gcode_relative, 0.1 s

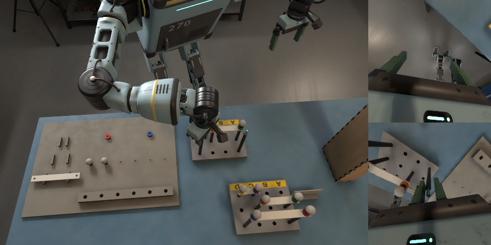R 530 -169 141, -1 0 -100, 41 -91 0, 23. L 332 300 229, 0 0 -100, 0 -100 0, 110. Base. Camera 881 -406 923, -47 23 -85, 44 90 0

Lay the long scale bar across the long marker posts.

T1 G91 G1 X0.1 Y0.1 Z12.2
